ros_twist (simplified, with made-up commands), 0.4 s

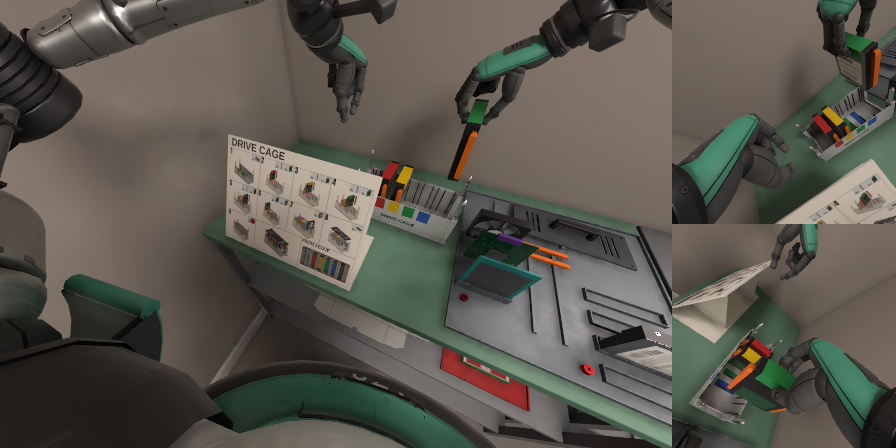R 620 -122 345, 13 -4 -99, 20 98 -2, 20, tips 16 29 124, 24 65 125, 6 65 125, -10 43 56, -22 41 51. L 540 132 360, 0 -1 -100, -97 26 0, 9, tips 15 -30 124, 15 -63 125, 6 -44 74, -10 -40 66, -21 -39 59. Base. Head 17 49. Camera 88 23 563, 61 19 -77, 28 -96 -1

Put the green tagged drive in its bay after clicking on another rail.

right_twist: {linear: {x: 0.000, y: 0.001, z: 0.000}, angular: {x: 0.00, y: 0.00, z: 0.00}}
right_gripper: {position: 0.005}
right_thumb: {thumb_x: 0.000, thumb_y: 0.000, thumb_z: 0.000}
right_index: {index_x: 0.000, index_y: 0.000, index_z: 0.000}
right_middle: {middle_x: 0.000, middle_y: 0.000, middle_z: 0.000}
right_ring: {ring_x: 0.000, ring_y: 0.000, ring_z: 0.000}
right_little: {little_x: 0.000, little_y: 0.000, little_z: 0.000}
left_twist: {linear: {x: 0.000, y: 0.001, z: 0.000}, angular: {x: 0.00, y: 0.00, z: 0.00}}
left_gripper: {position: 0.009}
left_thumb: {thumb_x: 0.000, thumb_y: 0.000, thumb_z: 0.000}
left_index: {index_x: 0.000, index_y: 0.000, index_z: 0.000}
left_middle: {middle_x: 0.000, middle_y: 0.000, middle_z: 0.000}
left_ring: {ring_x: 0.000, ring_y: 0.000, ring_z: 0.000}
left_little: {little_x: 0.000, little_y: 0.000, little_z: 0.000}
cmd_vel: {linear: {x: 0.016, y: 0.128}, angular: {z: 0.055}}
head: {pan: 0.00, tilt: 0.00}
